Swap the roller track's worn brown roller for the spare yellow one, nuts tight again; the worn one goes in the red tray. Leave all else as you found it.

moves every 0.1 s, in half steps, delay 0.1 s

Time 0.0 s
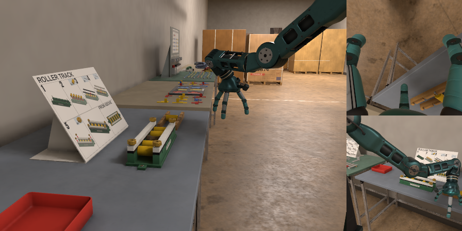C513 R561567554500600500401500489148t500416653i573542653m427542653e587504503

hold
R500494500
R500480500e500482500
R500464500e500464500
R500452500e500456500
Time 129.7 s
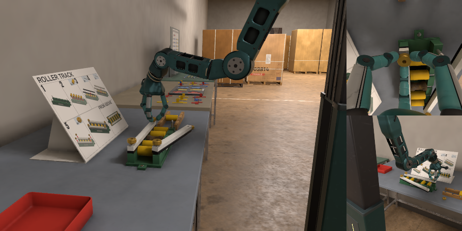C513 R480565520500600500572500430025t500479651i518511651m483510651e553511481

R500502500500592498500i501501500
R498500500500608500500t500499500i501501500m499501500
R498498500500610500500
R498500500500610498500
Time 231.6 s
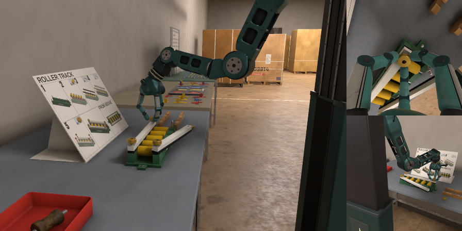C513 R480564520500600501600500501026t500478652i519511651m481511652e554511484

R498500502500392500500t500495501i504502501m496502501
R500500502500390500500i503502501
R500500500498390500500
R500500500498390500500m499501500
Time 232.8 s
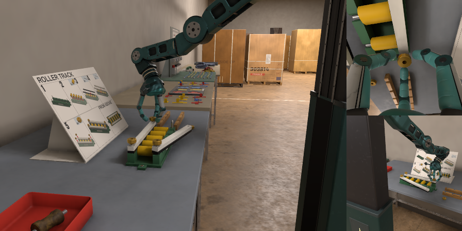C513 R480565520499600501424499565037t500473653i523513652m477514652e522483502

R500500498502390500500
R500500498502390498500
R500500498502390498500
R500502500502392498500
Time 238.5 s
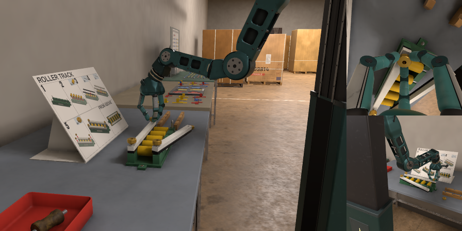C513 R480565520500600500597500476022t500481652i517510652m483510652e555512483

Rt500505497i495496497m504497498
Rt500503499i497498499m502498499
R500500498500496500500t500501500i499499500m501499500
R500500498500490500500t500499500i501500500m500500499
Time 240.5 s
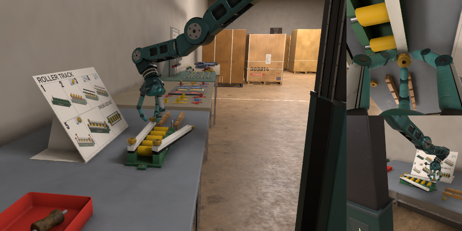C513 R480565520498600501426498568037t500473652i523513653m477513652e523484501

R500498500502390498500
R500500500502390498500
R500502498502390498500
R498500498502390498500
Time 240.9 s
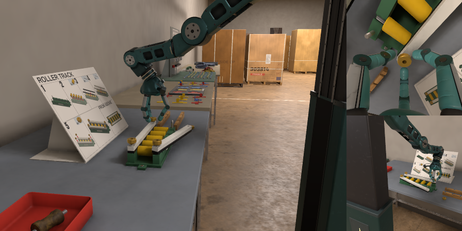C513 R480565520499600500400499493037t500473652i523513653m477513652e520485495

R498500498502392498500
R500502498502390498500
R502502500500390500500
R502500500500390500500
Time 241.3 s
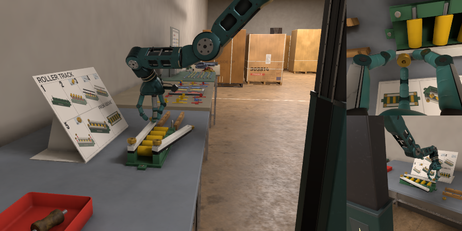C513 R480565519500600500437500422037t500473652i523513653m477513652e529497486

R502500500502390500500
R500500498500390500500
R500500498500390502500
R500500500500390502500
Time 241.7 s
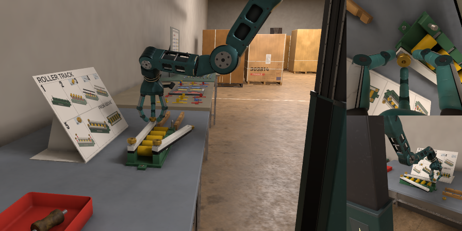C513 R480564519501600500513499401037t500473652i523513653m477513652e542507481

R502502500500390502500
R502500502500404502500
R500500502500446502500
hold
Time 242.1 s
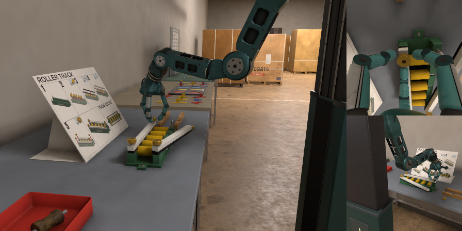C513 R480564520500600500576500435037t500473652i523513653m477513652e553511481

R500502500500498500500
hold
hold
hold
Rt500501500i499499500
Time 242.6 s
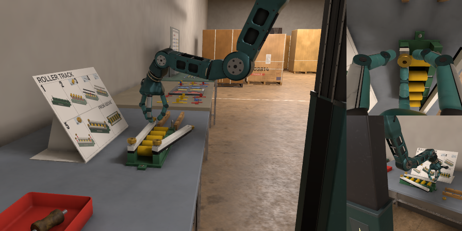C513 R480565520500600501578500437037t500473652i523513653m477513652e553512481

Rt500505500i496497500m503498500
hold
Rt500505500i495497500m503498500
Rt500504500m503498500
Rm503498500
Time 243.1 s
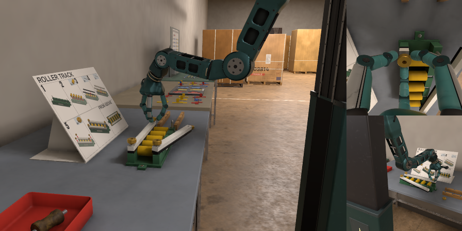C513 R480565520500600500578500437028t500478652i519511653m480512652e554512481

Rt500504498i494497497m504497498
Rt500508496i489494494m509495495
Rt500508496i488493494m510494495
R500500498500530500500t500509496i488493494m510494495
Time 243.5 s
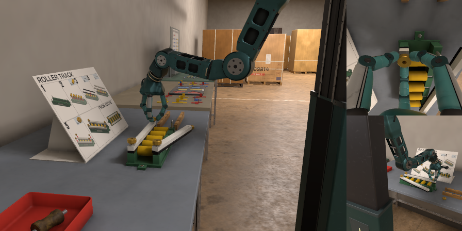C513 R480565520500600500578500437023t500480652i517510652m483510651e553512481

R502498498498574500500t500510496i486492493m511493495
R500498498500602500500t500511495i485491492m513493494
R500500498500612500500t500513494i484491491m515492492
R500498498500614500500t500514493i482490490m516490491
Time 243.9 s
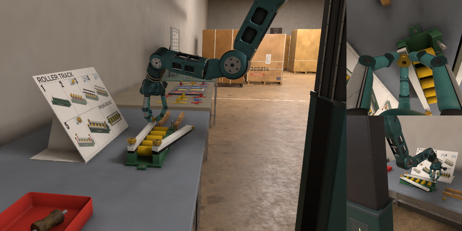C513 R480565520500600499543500410021t500481652i516509652m483510651e549510480

R500498498500614498500
R498498498500614498500
R498498498500614498500
R498498498500614500500
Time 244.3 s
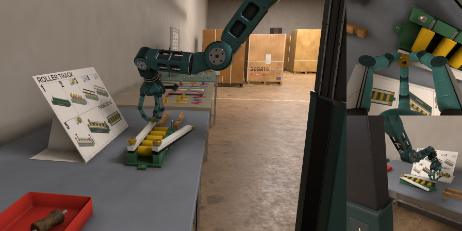C513 R480565520499600500461499408021t500481651i516509652m483510651e536503483

R498498498500614500500
R498498500500614500500
R498498500500614502500
R498498500498614502500
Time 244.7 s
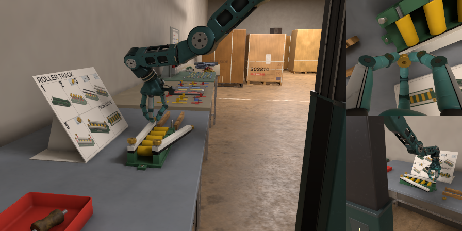C513 R480565520499600501406499467021t500481651i516509652m483510651e524490490

R500498500498614502500
R500498500498614502500
R498498500496614502500
R500498502496614502500
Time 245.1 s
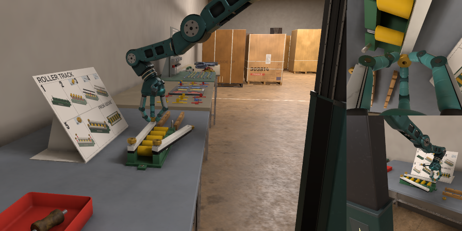C513 R480565519498600502412497548021t500481651i516509652m483510651e520482499

R500498502496614502500
R500498502496614500500
R500498502498614500500
R500498502498612500500
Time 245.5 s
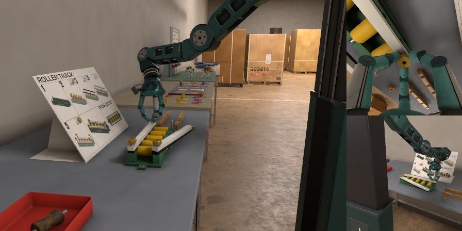C513 R480565520500600501477499597021t500481651i516509652m483510651e530491501

R500498502498614502500
R502498500500614502500
R502498500502614502500
R502498500500614502500
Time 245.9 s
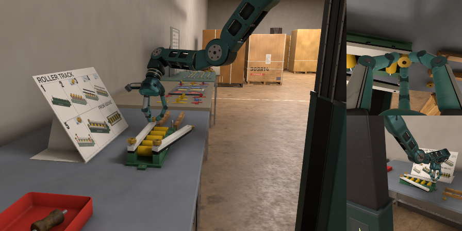C513 R480565520501600500557499582021t500481651i516509652m483510651e543503496

R502498500500614502500
R502498500502612502500
R502498500502610500500
R500496500502584502500
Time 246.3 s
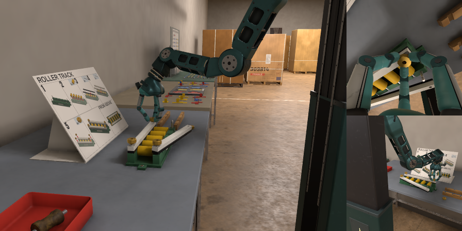C513 R480565520501600499599499513021t500481651i516509652m484510651e553510487

R500496500502542502500
Ri482489489m516490491
hold
hold
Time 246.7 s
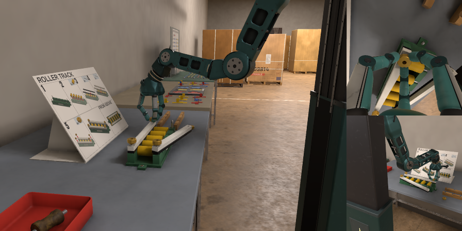C513 R480565520500600499597500475021t500481651i516509652m483510651e554512483

hold
hold
R502494498
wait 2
R502494498500496500500t500511495i486491492m512492493
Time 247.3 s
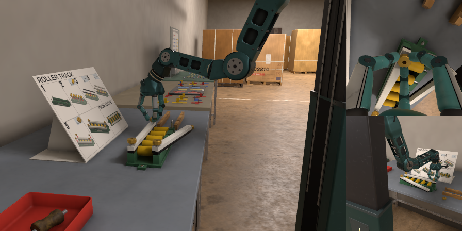C513 R480565520500600500597500475021t500481651i516509652m484510651e555512483

R502494498500492500500t500504499i495497498m504497498
R502494500500484500500t500499500i501500500m499500500
R502496500500470500500t500499500m499501500
R502498500500438500500t500498499i501501499m499501499
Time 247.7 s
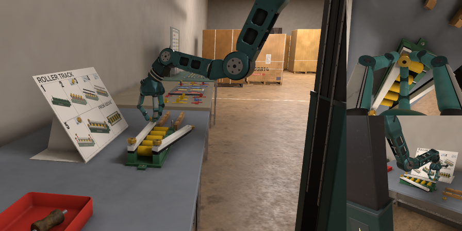C513 R480565520500600500598500482023t500480652i517510652m483510651e554511484

R502500500500408500500t500498499i501501499m498501499
R500500502500394500500t500496500i503502500m497502500
R498500502500390500500t500497500i503502500
R498500500498388500500
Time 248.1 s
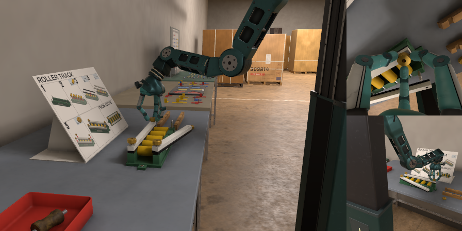C513 R480564520500600501592499540029t500477651i519511652m480511651e551509489

R500500500498390500500t500499500i503502500m498501501
R500500500500390500500t500499501m498501501
R500500500500390500500t500498501m498501501
R498498500500390498500
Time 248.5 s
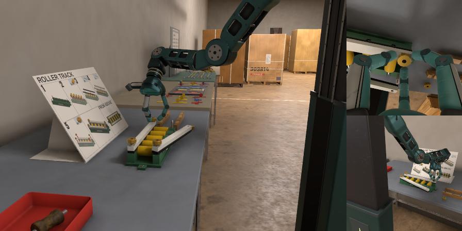C513 R480565520499600501533500594035t500474652i523513652m478513652e540500498

R498498500502392498500
R498498500502390500500
R500500500500390500500
R500498498500390500500
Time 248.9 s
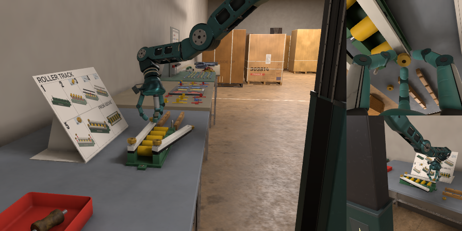C513 R480565520499600501454499589037t500473652i523514652m477513652e526487502

R500498498502390500500
R500500498502390498500
R500500498502390498500
R498500498502392498500
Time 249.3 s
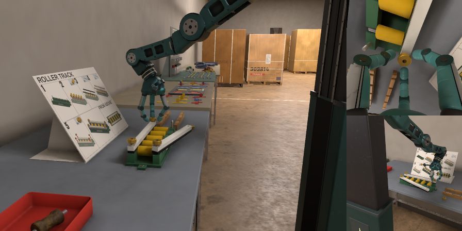C513 R480564520499600500404499527037t500473652i523514652m477513652e519481498

R500502498502390498500
R500500500502390500500
R502500498500390500500
R502500498500390500500
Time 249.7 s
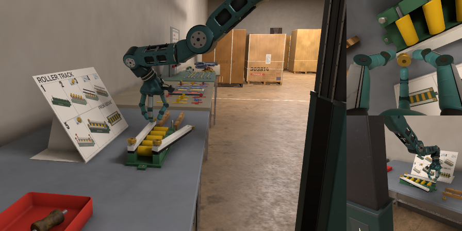C513 R480564520499600500414499449037t500473652i523514652m477513652e526493488

R500502500502390500500
R500502500502390500500
R502500498500390500500
R502500498500390500500
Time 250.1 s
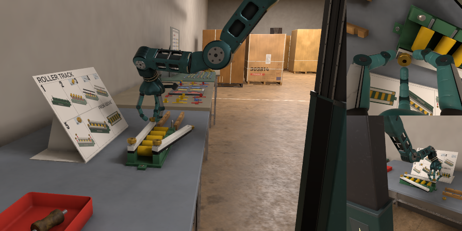C513 R480564520500600500479500402037t500473652i523514652m477513652e539504482

R502500500500390502500
R502502502500390502500
R502502502500398502500
R500500500500436502500
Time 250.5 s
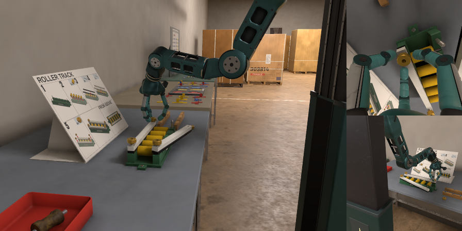C513 R480564519501600500557499418037t500473652i523514652m477513652e551511480

hold
R500500500
hold
R500500500500500500500
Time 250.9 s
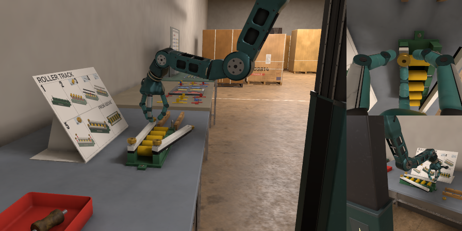C513 R480564520500600500578500437037t500473652i523514652m477513652e554512481

hold
Rt500505500i497498500m504498500
hold
Rt500505500i497498500m504498500
Rt500504500i497498500m504498500
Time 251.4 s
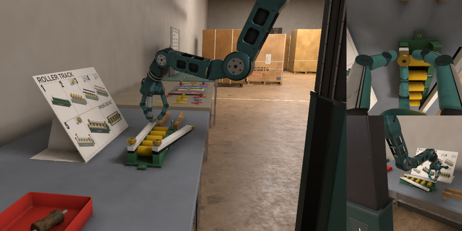C513 R480564520500600500578500437031t500477652i522512652m479512652e554512481

Ri497498500
Rt500501500i499499500m501500500
Rt500505498i494497498m507496497
Rt500508496i492495496m510494495
R500500500500526500500t500507497i493496497m508495496
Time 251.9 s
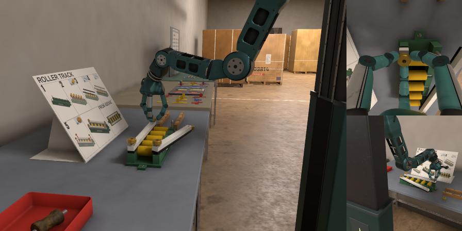C513 R480564520500600500578500437024t500480652i518511652m482510652e554512481

R500500500500570500500t500507497i493496497m509495496
R500500500500600500500t500508497i492495496m510494495
R500500500500610498500t500509496i491494495m512493494
R500500500500612498500t500510495i489494494m513492493
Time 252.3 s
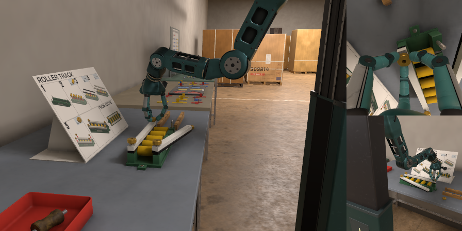C513 R480565520500600500544500410022t500481652i517510651m483510652e549510480

R500500500500614500500t500512495i488493494m514492492
R500498500500614500500t500512494i488493493m515491491
R500498500500614500500t500513494i486492493m516491491
R500498500500612500500
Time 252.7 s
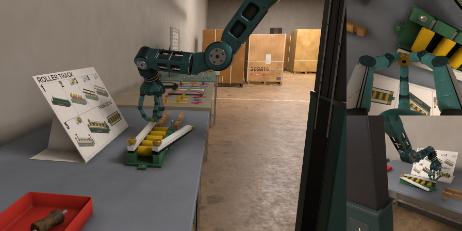C513 R480565520499600499463499407021t500481652i516510651m484509651e536503483

R500498500500612500500i486492492m516490491
R500498500500612500500
R502498500500614502500m516490491
R502498500498612502500m516490491
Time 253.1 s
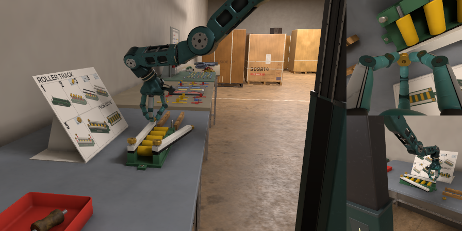C513 R480565520499600501406499465021t500481652i516509651m484509651e524491490

R502498500498612502500
R502498500498614502500t500511495i489493495m513491493
R502498500498614502500t500510496i491494496m512492494
R500498500496612500500t500511495i489493494m514491492
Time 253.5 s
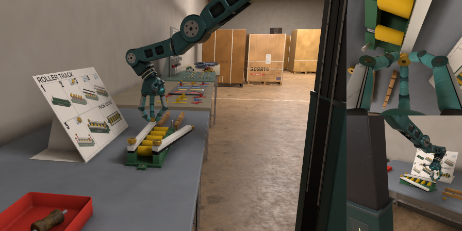C513 R480565520498600502412498547021t500481652i516509651m484509652e520482499

R500498500496612500500t500512494i487492493m515490491
R498498500498588500500i486491492m515490491
R498498500498544502500i486491492m513491492
R498498500498514502500t500511495i485491492m514491492
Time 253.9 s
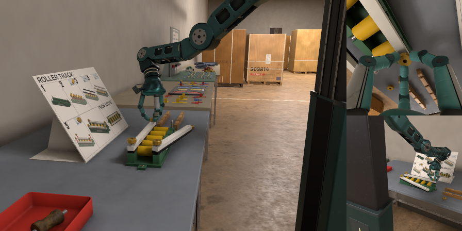C513 R480565520500600501468499595021t500482651i518510651m485509651e528489502

Ri484490491m514491492
hold
R498498502502498500500t500506497i492495496m508495496
R498498502502494500500t500500499i500500501m501500500
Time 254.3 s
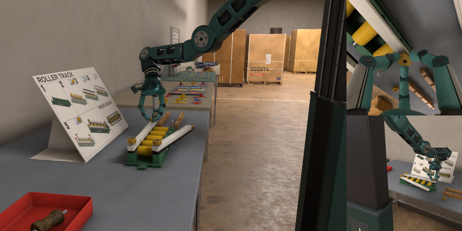C513 R480565519499600500473500596021t500482651i518510651m484509651e530491502

R498498500502488502500t500499500i501500500m499500500
R498498500500480502500t500499500i501501500m499501500
R498500500502458500500t500499499i502501499m498501499
R498502500504430500500t500498500i502501500
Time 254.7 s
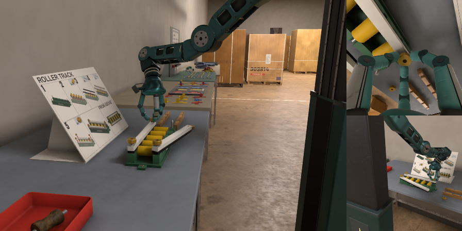C513 R480564520498600500465499594025t500480652i519511652m483510652e529490502

R498500500502410500500t500491500i506504500m492504500
R500500498502404498500t500490501m492505501
R502500498502404498500t500493501m494504501
R502500498502402498500i502501501
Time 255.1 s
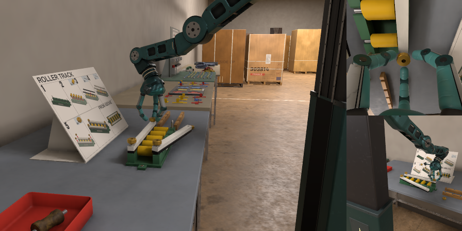C513 R480565520497600501418497557038t500472652i524514652m477514652e521483500

R500498500502402498500
R500500498502402498500
R500500498502404496500
R500500498502404496500
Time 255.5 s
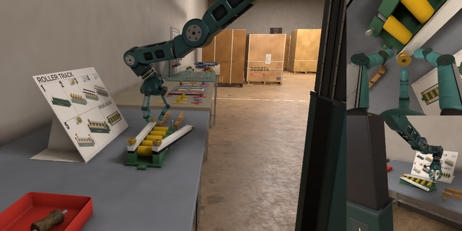C513 R480564520498600500401498488043t500469652i526515653m474515652e522487493

R500494500500424498500
R504484498500462498500
R500476492502482500500
R497474478500474500500
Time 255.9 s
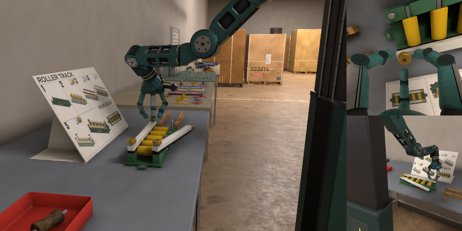C513 R480563520500600500420500440043t500469652i526515653m474515652e528495487

R494482458500454500500
R491490434500434500500
R488498415500420500500
R486500405500408500500
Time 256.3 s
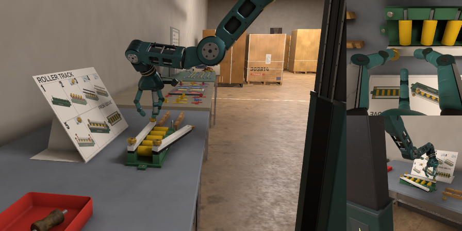C513 R479559511500600500444500417043t500469652i526515653m474515652e533501480

R486502403500404500500
R488502403500404500500
R486500403500402500500
R486500403500402500500
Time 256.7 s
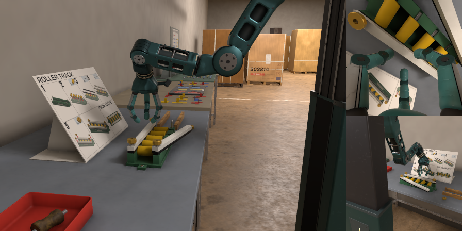C513 R476559490500600500510500401043t500469652i526515653m474515652e543508470

R486500403500404500500
R486500401498404500500
R486500403498406500500
R488502411498410500500
